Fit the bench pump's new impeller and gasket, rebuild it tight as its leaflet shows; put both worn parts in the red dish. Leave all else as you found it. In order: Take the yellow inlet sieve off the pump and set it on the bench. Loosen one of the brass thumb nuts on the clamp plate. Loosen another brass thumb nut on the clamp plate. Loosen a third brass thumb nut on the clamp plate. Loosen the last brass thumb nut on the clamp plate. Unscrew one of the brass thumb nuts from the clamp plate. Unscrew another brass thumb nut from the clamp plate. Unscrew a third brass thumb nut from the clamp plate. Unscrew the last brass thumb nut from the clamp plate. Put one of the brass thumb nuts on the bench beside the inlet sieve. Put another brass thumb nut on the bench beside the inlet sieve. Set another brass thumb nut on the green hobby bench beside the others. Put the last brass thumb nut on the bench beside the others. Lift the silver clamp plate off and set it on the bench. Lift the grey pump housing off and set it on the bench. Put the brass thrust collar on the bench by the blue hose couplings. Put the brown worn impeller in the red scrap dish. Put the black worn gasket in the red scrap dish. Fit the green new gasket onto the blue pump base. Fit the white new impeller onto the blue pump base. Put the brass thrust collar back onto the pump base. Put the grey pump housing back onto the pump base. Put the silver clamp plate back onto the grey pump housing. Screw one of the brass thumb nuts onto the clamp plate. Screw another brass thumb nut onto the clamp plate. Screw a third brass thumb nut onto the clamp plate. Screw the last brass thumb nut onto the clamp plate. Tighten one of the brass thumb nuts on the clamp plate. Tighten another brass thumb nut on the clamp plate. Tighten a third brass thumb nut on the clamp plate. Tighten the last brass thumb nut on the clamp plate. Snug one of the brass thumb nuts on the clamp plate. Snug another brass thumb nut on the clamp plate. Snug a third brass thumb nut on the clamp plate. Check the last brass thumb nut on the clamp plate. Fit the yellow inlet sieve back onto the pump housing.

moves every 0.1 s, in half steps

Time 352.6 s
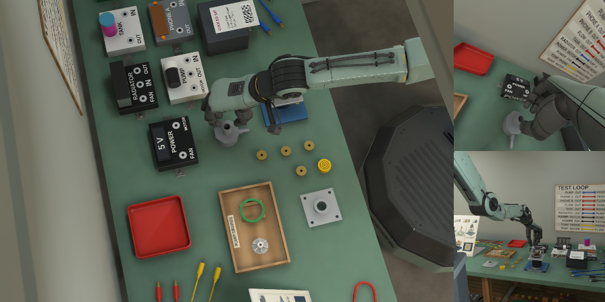C570 R499872404500600500402500519028t519533649i531579650m508579650r486548580e613795409

Rt500474503i496530503m498475472
Rt501462499i493536499m499474451
Rt501465497i494531496m500485456
Ri493517495m501499471
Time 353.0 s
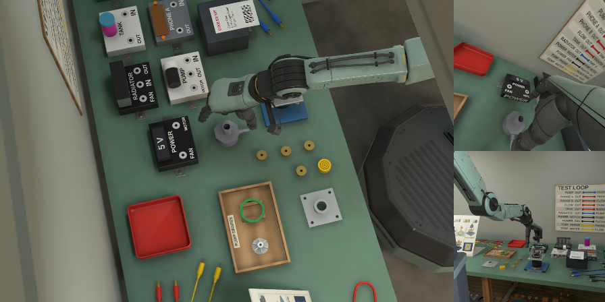C570 R499872404500600500402500519075t520493649i524621650m507552600r486548580e613795409

Rt500490498m501500487
hold
Ri499501500m500499496
hold
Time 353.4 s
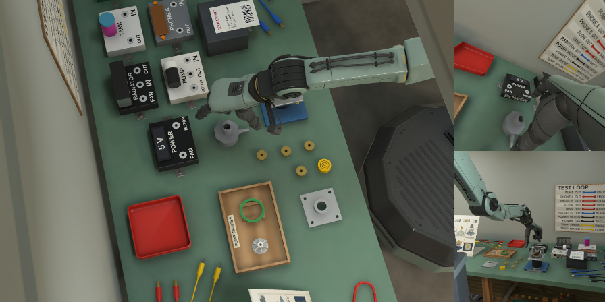C570 R499872404500600500402500519082t520487648i520626648m508552590r486548580e613795409

hold
hold
R507482505500496500500t500508501i500497501
R517462512500492500500t500511501i500494501
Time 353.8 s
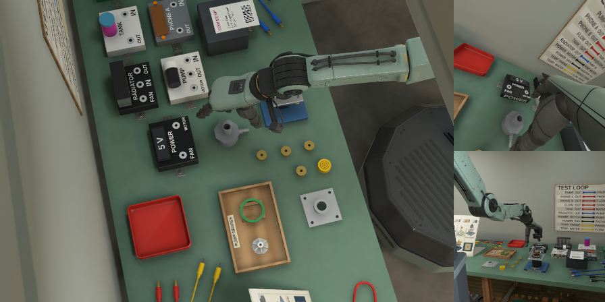C570 R500869405500600500401500517077t520491648i520624649m507552589r486548580e615796409

R531452524500488500500t499513501i499491502
R544450533500484500500t499511500i499490500
R558454541500482500500t500511500i500490500
R567460550500480498500t500510499i500490500
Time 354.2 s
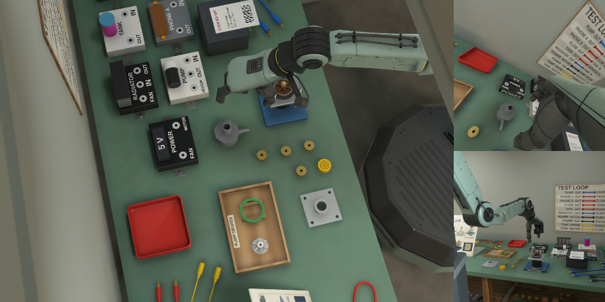C570 R511859413499600500400499505056t519506649i520610650m507552589r486548580e626803414

R574472555500478498500t500510494i500490500
R578482557500478498500t501511486i500489494
R574496555500480498500t502510483i501489488
R565512548498482498500i502490484
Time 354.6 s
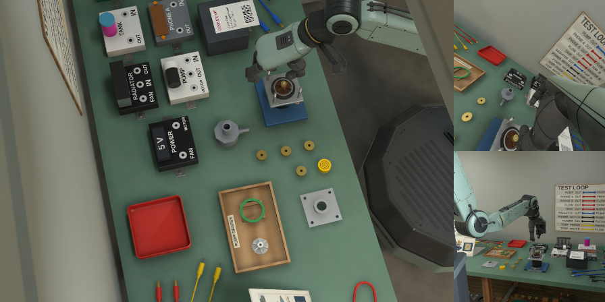C570 R527856425499600500401499489034t521520634i520595641m507552589r486548580e640809418

R546524536498486498500t501505492i502492486
R526528521500490498500t501507497i502491492
R511522509t501510498i502491497
Rt501509500i501494500
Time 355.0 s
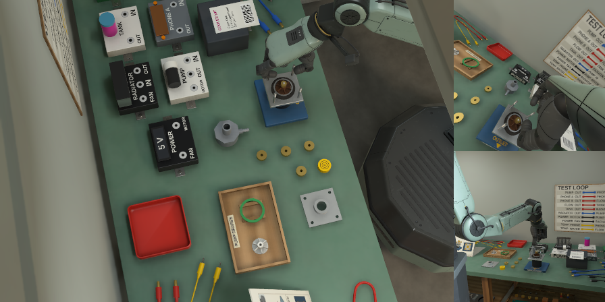C570 R532861429500600500401500483020t522529629i523583631m507552589r486548580e645811420

Rt500506500i500495500
Rt500501500i500496500
hold
Rt500501500
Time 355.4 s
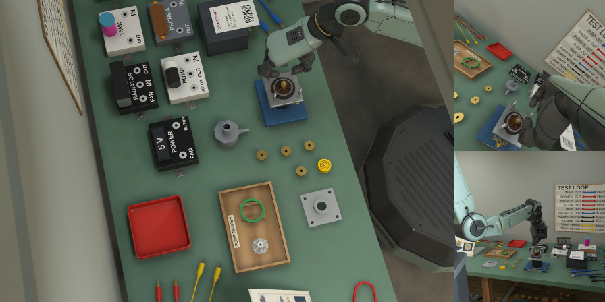C570 R532861429500600500401500483014t522533629i523579631m507552589r486548580e645811420

Rt500499500
hold
Rt500502500
Rt500504499i500496499r500501499
Rt500500499i500499500r500501500
Rt499500500
Rt500500501r500500501
